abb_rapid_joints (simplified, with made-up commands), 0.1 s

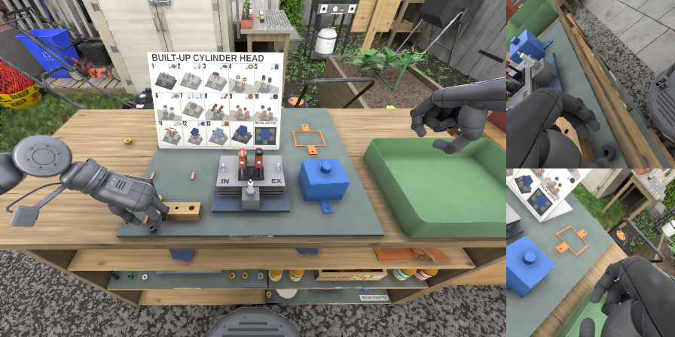R joints 145 80 -115 121 95 -76 26, 369 -327 248, 0 -1 -100, 97 26 0, 9, tips 17 29 107, 18 64 108, 6 44 74, -10 40 66, -21 39 59. L joints 84 78 -87 120 116 -63 -57, 309 247 60, 0 0 -100, 0 100 0, 32, tips 16 -23 124, 24 -70 125, 6 -71 125, -9 -40 66, -22 -39 60. Torso joints 275. Base. Head 0 45. Camera 68 -1 498, 68 0 -73, 0 -100 0
T_ROB_R: MoveAbsJ [144.8,80.4,-115.2,121.0,94.9,-76.0,26.5], v10, fine, tool0;
T_ROB_R: g_MoveTo 9.5;
T_ROB_R: Set_thumb [17.2,29.3,106.7];
T_ROB_R: Set_index [18.0,64.1,108.2];
T_ROB_R: Set_middle [6.3,43.6,73.9];
T_ROB_R: Set_ring [-9.9,40.1,66.0];
T_ROB_R: Set_little [-21.4,39.4,59.1];
T_ROB_L: MoveAbsJ [83.6,78.1,-87.1,119.9,116.4,-63.1,-56.5], v10, fine, tool0;
T_ROB_L: g_MoveTo 32.3;
T_ROB_L: Set_thumb [15.6,-23.3,124.0];
T_ROB_L: Set_index [24.0,-70.4,125.1];
T_ROB_L: Set_middle [5.8,-70.7,125.0];
T_ROB_L: Set_ring [-9.5,-40.4,65.8];
T_ROB_L: Set_little [-21.6,-39.1,59.7];
Set_torso [275.0];
Set_base [0.0,0.0,0.0];
Set_head [0.0,45.1];

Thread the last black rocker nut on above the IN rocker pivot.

T_ROB_R: MoveAbsJ [144.9,80.4,-115.1,121.1,94.9,-76.0,26.6], v10, fine, tool0;
T_ROB_R: g_MoveTo 9.2;
T_ROB_R: Set_thumb [17.1,29.3,106.7];
T_ROB_R: Set_index [17.6,63.7,108.1];
T_ROB_R: Set_middle [6.3,43.5,73.5];
T_ROB_R: Set_ring [-9.9,40.0,66.1];
T_ROB_R: Set_little [-21.2,39.3,59.1];
T_ROB_L: MoveAbsJ [83.3,78.0,-87.2,119.7,116.2,-62.9,-56.8], v30, fine, tool0;
T_ROB_L: g_MoveTo 32.0;
T_ROB_L: Set_thumb [16.1,-23.6,124.0];
T_ROB_L: Set_index [24.0,-70.6,125.2];
T_ROB_L: Set_middle [5.6,-70.3,125.0];
T_ROB_L: Set_ring [-9.5,-40.5,65.7];
T_ROB_L: Set_little [-21.5,-39.1,59.8];
Set_base [0.1,0.0,0.0];
